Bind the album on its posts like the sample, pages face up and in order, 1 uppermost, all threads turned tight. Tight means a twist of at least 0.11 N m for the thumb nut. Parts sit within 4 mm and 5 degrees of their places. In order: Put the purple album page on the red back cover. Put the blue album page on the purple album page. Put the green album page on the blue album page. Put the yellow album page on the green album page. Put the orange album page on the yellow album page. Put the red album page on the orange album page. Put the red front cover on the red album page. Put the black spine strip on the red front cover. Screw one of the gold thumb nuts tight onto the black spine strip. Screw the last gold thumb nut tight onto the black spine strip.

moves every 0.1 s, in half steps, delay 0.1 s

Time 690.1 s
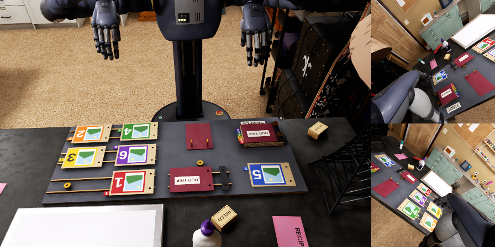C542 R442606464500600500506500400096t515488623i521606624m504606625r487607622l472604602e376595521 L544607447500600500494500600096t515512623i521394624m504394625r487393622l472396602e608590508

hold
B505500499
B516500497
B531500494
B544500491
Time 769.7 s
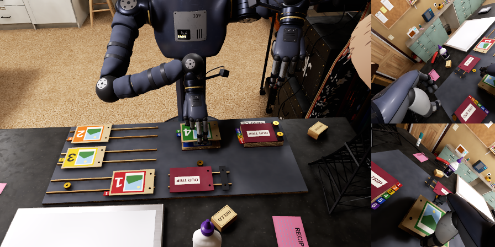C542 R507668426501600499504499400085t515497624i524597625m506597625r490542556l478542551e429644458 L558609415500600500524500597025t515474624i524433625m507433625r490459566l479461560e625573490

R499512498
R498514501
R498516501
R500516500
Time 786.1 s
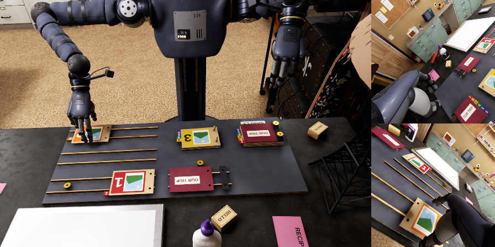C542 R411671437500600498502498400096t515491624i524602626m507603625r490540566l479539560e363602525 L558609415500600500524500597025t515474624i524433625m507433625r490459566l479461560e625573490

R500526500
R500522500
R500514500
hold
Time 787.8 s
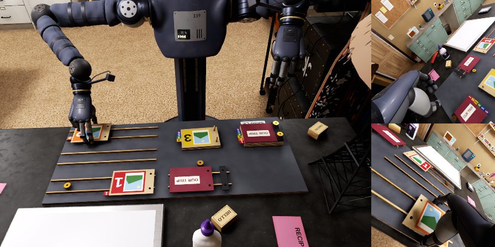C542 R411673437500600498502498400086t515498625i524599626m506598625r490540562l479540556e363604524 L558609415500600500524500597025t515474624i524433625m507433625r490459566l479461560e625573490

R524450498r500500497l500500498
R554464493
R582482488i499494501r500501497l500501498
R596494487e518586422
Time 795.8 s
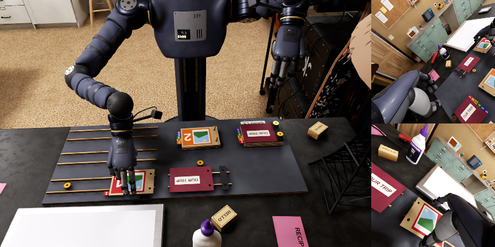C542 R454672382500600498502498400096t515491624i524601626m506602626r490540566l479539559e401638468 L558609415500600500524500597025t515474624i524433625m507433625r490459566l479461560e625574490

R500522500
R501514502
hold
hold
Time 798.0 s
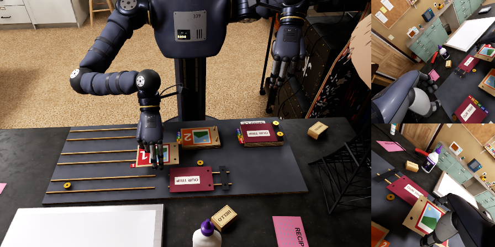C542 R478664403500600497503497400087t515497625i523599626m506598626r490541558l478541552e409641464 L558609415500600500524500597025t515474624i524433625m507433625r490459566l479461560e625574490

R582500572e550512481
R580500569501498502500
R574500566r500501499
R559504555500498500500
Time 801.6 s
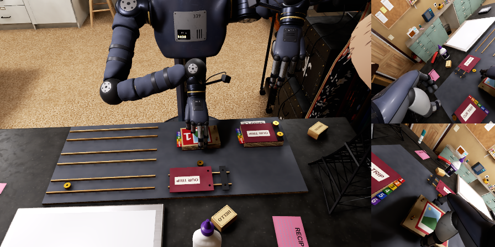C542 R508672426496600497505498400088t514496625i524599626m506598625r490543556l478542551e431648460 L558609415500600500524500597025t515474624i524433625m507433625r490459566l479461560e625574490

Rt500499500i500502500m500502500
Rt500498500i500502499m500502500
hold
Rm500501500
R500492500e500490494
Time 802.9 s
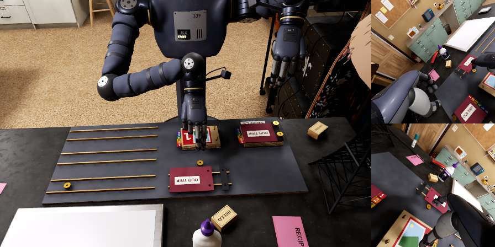C542 R505661412497600499504499400096t515491624i523602626m506602626r490541561l478540556e431640456 L558609415500600500524500597025t515474624i524433625m507433625r490459566l479461560e625574490

R477502399497502497500r500500502e502478490
R479512407499502496500r500500502
R484528422l500500502
R487538448499502498500
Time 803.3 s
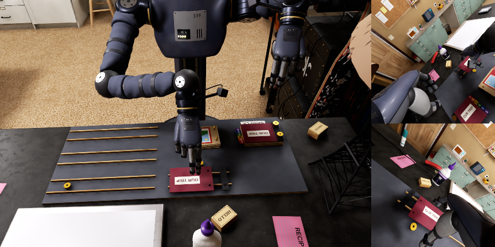C542 R500663388499600499502499400096t515491624i523602626m506602626r490540565l478540558e432635453 L558609415500600500524500597025t515474624i524433625m507433625r490459566l479461560e625573490

R495538475
R499528493l501499501
R500514500
hold
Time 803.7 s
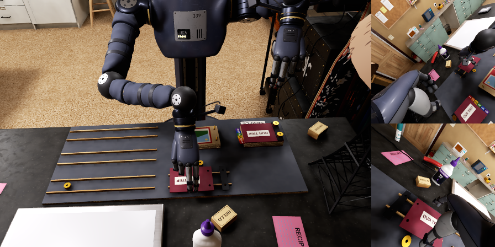C542 R499669383500600499502499400096t515492624i523602626m506602626r490540566l478539559e433637454 L558609415500600500524500597025t515474624i524433625m507433625r490459566l479461560e625573490

R500502500
hold
hold
hold
R500510500
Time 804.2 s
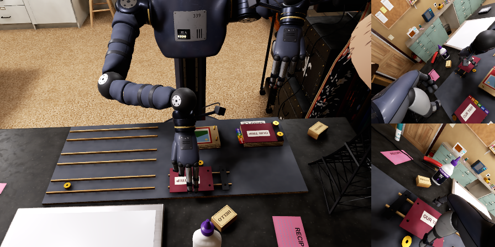C542 R499670383500600498502498400096t515492624i523602626m506602626r490540566l479539560e433638454 L558609415500600500524500597025t515474624i524433625m507433625r490459566l479461560e625573490

R500522500
R500526500
R498522501
R498514501
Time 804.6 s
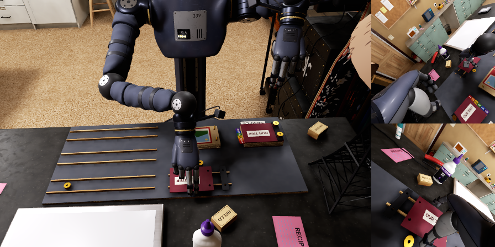C542 R499674383500600498502498400096t515492624i523602626m506602626r490540566l479539560e433640455 L558609415500600500524500597025t515474624i524433625m507433625r490459566l479461560e625573490

hold
R500500500
hold
Rt500504501i500498500m500497500
Rt500505501i500497500m500496500
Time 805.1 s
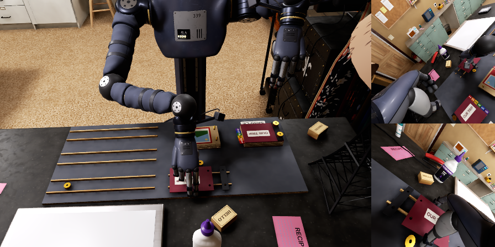C542 R498675383500600498502498400096t515492624i523602626m506602626r490540566l479539560e433640456 L558609415500600500524500597025t515474624i524433625m507433625r490459566l479461560e625573490

Ri500498500
Rt500499501i501505499m500496500
Rm500496500
Rm500496500
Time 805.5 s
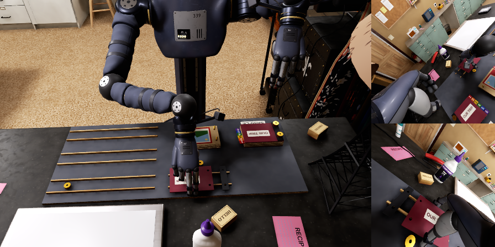C542 R498675383500600498502498400092t515492624i524601626m506597626r490540566l479539560e433640455 L558609415500600500524500597025t515474624i524433625m507433625r490459566l479461560e625573490

Rt500502501i500502500m500500499
Rt500508502i500499500m500499500r500500499l500501498
Rt500513503i500496501m500497500r500500497l500500497
Rm500495500l501500497
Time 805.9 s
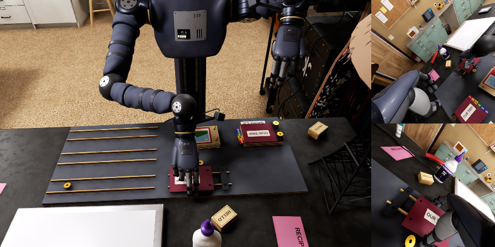C542 R498675383500600498502498400090t515494625i524600626m506598625r490540565l479539558e433640456 L558609415500600500524500597025t515474624i524433625m507433625r490459566l479461560e625573490

R500498500i500497501m500493500r500500497l501500497
R499486498m500492500r500500497
R500470500i499497501r500500497l500500498
R501456507t499508501r500500497l500500498
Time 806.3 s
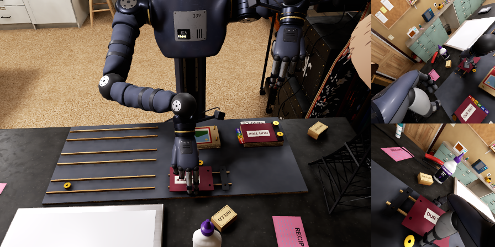C542 R498672383500600498502498400088t515496625i524600626m506598625r491540561l479539555e433639455 L558609415500600500524500597025t515474624i524433625m507433625r490459566l479461560e625573490

R503450519r500500497l500500498e491480492
R505460546e482488497
R508478572500498500500r500501498l500501498
R508492587
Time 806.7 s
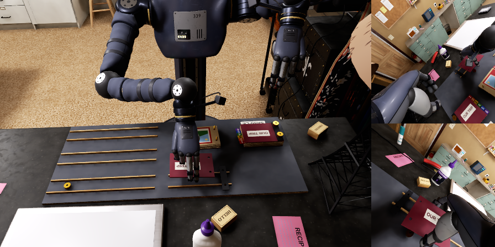C542 R500664392500600498502498400088t515496625i523599627m506597625r491540558l479540553e429637455 L558609415500600500524500597025t515474624i524433625m507433625r490459566l479461560e625574490

R511498593500498500500
R511502596t500509501i500498500r499501499l500501499
R512502595501498502500
R511500587e495514510
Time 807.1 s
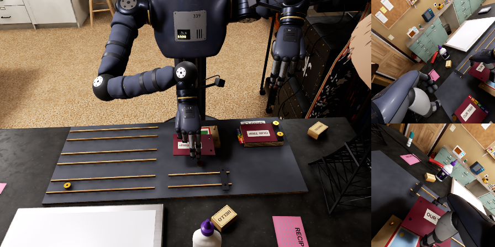C542 R502664413500600497504497400087t515495625i523597627m506596625r490541557l478541551e427643458 L558609415500600500524500597025t515474624i524433625m507433625r490459566l479461560e625574490

R509502576503498500500t500510502r500501499l500501499
R506506553
R503510531
R502508514
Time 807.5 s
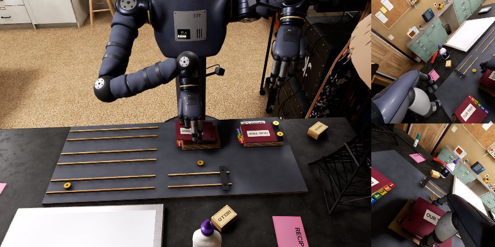C542 R503665425500600498504498400087t515494625i523597627m506596625r490542556l478542551e427645460 L558609415500600500524500597025t515474624i524433625m507433625r490459566l479461560e625573490

hold
hold
R498500501i501501500r500501500
hold
R500500500
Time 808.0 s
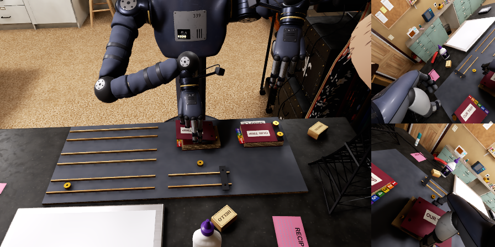C542 R503665426500600498505498400087t515495625i524598627m506596625r490542556l478542551e427646460 L558609415500600500524500597025t515474624i524433625m507433625r490459566l479461560e625573490

hold
hold
hold
R504500502499498496500
R508502501499498493500
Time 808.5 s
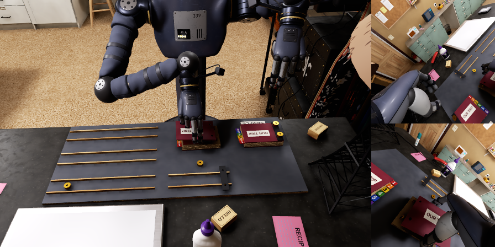C542 R504665426500600498505498400088t515496625i524599626m506597625r490543556l478542551e426646460 L558609415500600500524500597025t515474624i524433625m507433625r490459566l479461560e625573490

R511504501498500491500
R513504500497500490500
R511504501499500490500
R508502501499500493500
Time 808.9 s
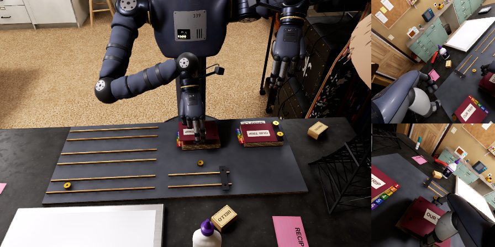C542 R506666426507600497505496400088t515496625i524599626m506597625r490543556l478542551e426648462 L558609415500600500524500597025t515474624i524433625m507433625r490459566l479461560e625573490

R506504500499500496500t500509501i499498500
R503506500
R500508500
R500510500
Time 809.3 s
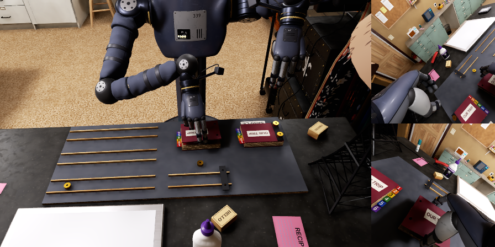C542 R508667426510599496505496400087t515496625i523598626m506597625r490543556l478542551e426649462 L558609415500600500524500597025t515474624i524433625m507433625r490459566l479461560e625573490

R497512500
R497512500
R500512500
R500510500
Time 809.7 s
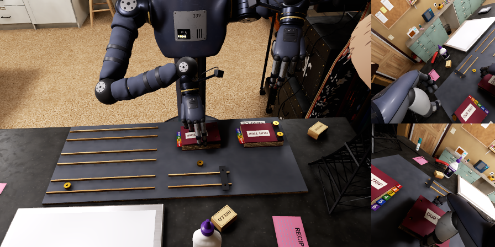C542 R507670426510599496505496400087t515496625i523598626m506597625r490543556l478542551e425650463 L558609415500600500524500597025t515474624i524433625m507433625r490459566l479461560e625573490

R500508500
R502508499
R503504500t499510502i500498501m500491501
R500500503
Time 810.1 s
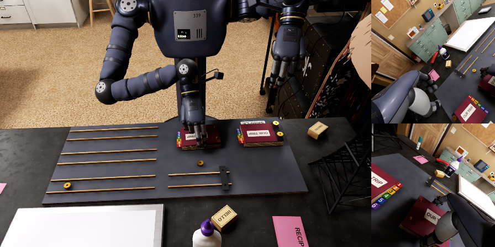C542 R507671425510599497505496400087t515495625i523598626m506596625r490543556l478542551e425651464 L558609415500600500524500597025t515474624i524433625m507433625r490459566l479461560e625573490

hold
hold
hold
Rt500505501i500499500m500496500
Rt500501500i500501500m500500501
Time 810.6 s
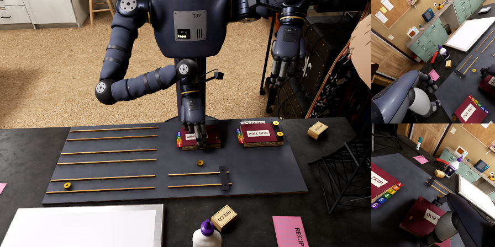C542 R507671426510599496505496400087t515495625i523598627m506597626r490543556l478542551e425651464 L558609415500600500524500597025t515474624i524433625m507433625r490459566l479461560e625573490

R500492500t500499500i500502500m500502500
R500474500t500499500
R504456492e509476479
R509448479
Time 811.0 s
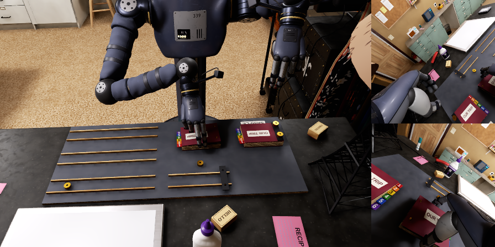C542 R507668426510599497505496400091t515493625i523600626m506599626r490543556l478542551e426648462 L558609415500600500524500597025t515474624i524433625m507433625r490459566l479461560e625574490

R516456455500502503500t500499500i500501500m500503500r500498503l500499501
R526478425502502506500t500498500m500504500r500498506l501498505
R533496409501502507500i500501499m500503499r500498506l500498504
R533502403500502506500m500502499r500500503l501498506
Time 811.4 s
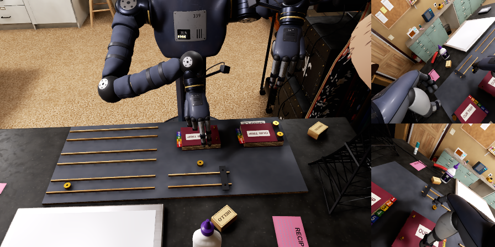C542 R512661413507600497504497400094t515492624i524601626m506601626r490541560l478540553e435642456 L558609415500600500524500597025t515474624i524433625m507433625r490459566l479461560e625574490

R535502402500502506500i500502500r500500502e556462476
R535502402500504506500t500499500r500500502l501500504e563458478
R533512412500504506500l500500502e564466485
R527530427500502506500r500500502e553474492
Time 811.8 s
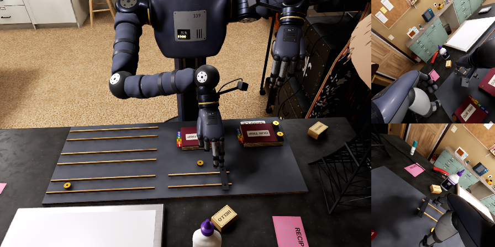C542 R519661392502600498502498400096t515491624i524601626m506603625r490541563l479539558e449633451 L558609415500600500524500597025t515474624i524433625m507433625r490459566l479461560e625573490

R517538449r500500502l500500501e532480494
R506536476e512494498
R500528494e501504502
R499516498
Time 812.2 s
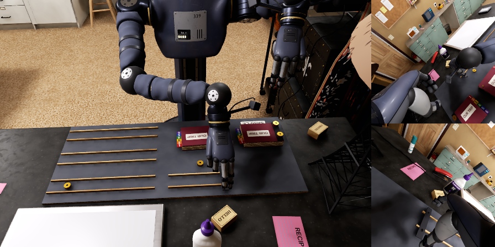C542 R523668383500600499502499400096t515491624i524602625m506603625r490540565l479539560e453631451 L558609415500600500524500597025t515474624i524433625m507433625r490459566l479461560e625574490

hold
hold
hold
hold
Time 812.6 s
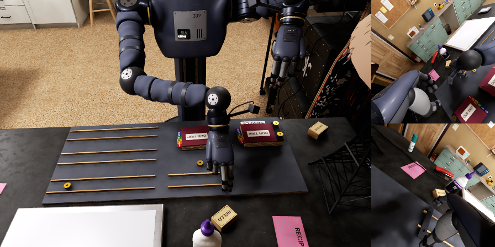C542 R523670383500600498502498400096t515491624i524602625m506603625r490541566l479539560e453631451 L558609415500600500524500597025t515474624i524433625m507433625r490459566l479461560e625573490

R501510502
R501522502500498500500
R500526500500496500500
R497522500500496500500
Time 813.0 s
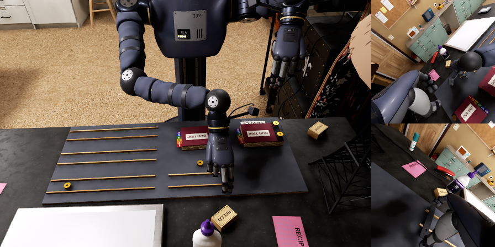C542 R523674383500600498503498400096t515491624i524602625m506603625r490541566l479539560e453633452 L558609415500600500524500597025t515474624i524433625m507433625r490459566l479461560e625573490

R498512501
hold
hold
Rt500505500i500495500m500496500
Rt500506500m500495500
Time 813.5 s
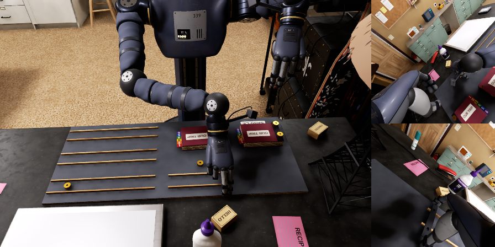C542 R523675383500600498504498400096t515491624i524602625m506603625r490541566l479539560e453634452 L558609415500600500524500597025t515474624i524433625m507433625r490459566l479461560e625573490

Ri500495500m500495500
Rt500501500i500501500m500495500
Rm500495500
R500500500t500505501i500498500m500499500
